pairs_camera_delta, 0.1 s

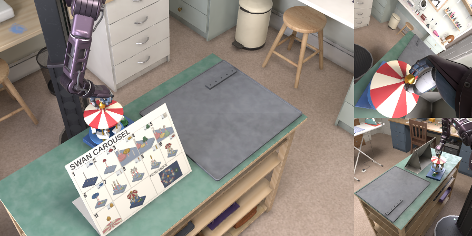R -281 -52 1650, 1 68 74, 80 -44 40, 27, tips 13 20 104, 20 59 105, 5 59 105, -8 33 54, -18 32 49. Base. Camera 2197, 0 -68 -74

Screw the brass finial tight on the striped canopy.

position x=+0 y=+0 z=+1 rotation rx=+0.2 ry=-17.6 rz=-18.5 grip=+1 thumb thumb_x=+0 thumb_y=+0 thumb_z=+0 index index_x=+0 index_y=+0 index_z=+0 middle middle_x=+0 middle_y=-1 middle_z=+0 ring ring_x=+0 ring_y=+1 ring_z=+1 little little_x=+0 little_y=+0 little_z=+0 | base forward=+0 left=+0 turn_left=+0.0
